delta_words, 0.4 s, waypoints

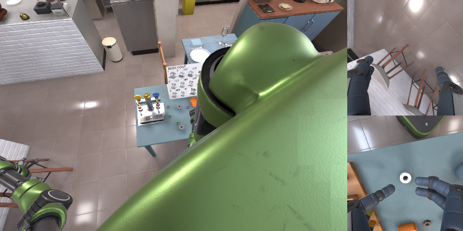R 220 996 414, -3 100 1, -100 -3 -9, 37, tips 0 -27 129, 12 26 130, -12 27 131. L -781 772 49, -44 88 18, 64 45 -63, 126, tips 0 75 145, 12 -74 147, -12 -74 147. Base. Head -48 63. Camera 1816, 0 89 45, 100 0 0

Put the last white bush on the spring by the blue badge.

R down 38 away 1 tipaway 0 close 1t500501500i500499500m500500500 L right 0 B500500500
